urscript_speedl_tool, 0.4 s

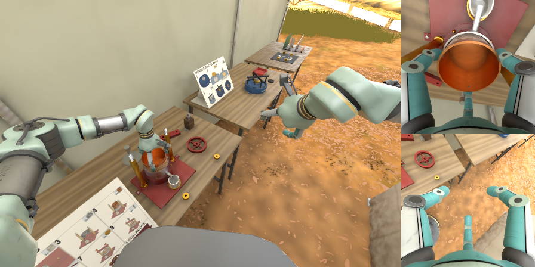R 254 318 398, 5 74 67, 99 2 -10, 80, tips 0 -48 147, 41 24 147, -41 24 147. L -219 598 457, -1 100 -1, 13 0 -99, 106, tips 0 63 147, 52 -29 147, -53 -30 147. Base. Head 6 44. Camera 737, 0 70 72, 100 0 0

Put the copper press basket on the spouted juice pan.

speedl(in_tool([0.000, 0.000, -0.001, 0.00, 0.00, 0.00]), a=5) # right
rq_move(112) # right
set_thumb([0.000, 0.000, 0.000]) # right
set_index([0.000, 0.000, 0.000]) # right
set_middle([0.000, 0.000, 0.000]) # right
speedl(in_tool([0.000, 0.000, 0.002, 0.00, 0.00, 0.00]), a=5) # left
rq_move(46) # left
set_thumb([0.000, 0.066, -0.001]) # left
set_index([0.087, -0.048, 0.010]) # left
set_middle([-0.088, -0.050, 0.010]) # left
set_base([0.000, 0.000, 0.000])
set_head([0.00, 0.00])
